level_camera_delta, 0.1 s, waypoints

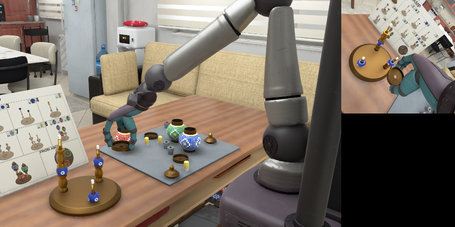R -137 411 948, 0 100 0, -93 0 38, 53, tips 15 13 124, 24 81 126, 6 81 125, -10 42 56, -22 41 51. Base. Camera 566, 1 31 95, 100 -2 0

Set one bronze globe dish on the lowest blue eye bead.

R449492426499502501486t501512499i499495500m500493499r500501500l501499500 B500500500
